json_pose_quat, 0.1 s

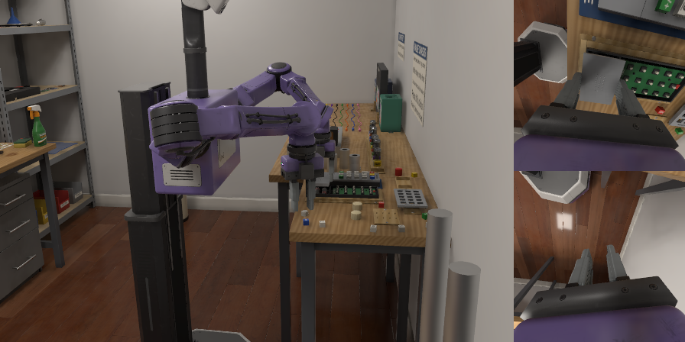R 380 -246 142, 0 0 -100, 92 38 0, 28. L 385 218 68, 1 0 -100, 100 3 1, 60. Base. Camera 524 -1441 589, -20 94 -29, 98 20 -3
{"right": {"position": [0.380, -0.246, 0.142], "rotation": [0.001, -0.556, -0.831, 0.000], "gripper": 0.028}, "left": {"position": [0.385, 0.218, 0.068], "rotation": [0.001, 0.697, 0.717, 0.003], "gripper": 0.060}, "base": [0.000, 0.000, 0.000]}

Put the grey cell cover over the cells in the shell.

{"left": {"position": [0.385, 0.218, 0.060], "rotation": [0.007, 0.697, 0.717, 0.028], "gripper": 0.050}}
